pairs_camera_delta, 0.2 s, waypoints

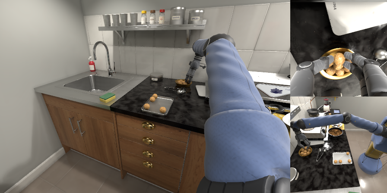R 381 -143 1119, -26 88 39, -48 23 -84, 27, tips 0 -25 176, 15 25 178, -15 24 178. Base. Head -43 26. Camera 421, 0 -90 -44

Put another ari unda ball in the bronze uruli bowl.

position x=+0 y=+0 z=-1 grip=-15 thumb thumb_x=+0 thumb_y=+6 thumb_z=-2 index index_x=+0 index_y=-5 index_z=-1 middle middle_x=+0 middle_y=-6 middle_z=-2 | base forward=+0 left=+0 turn_left=+0.0 | head pan=+0.1 tilt=+0.1
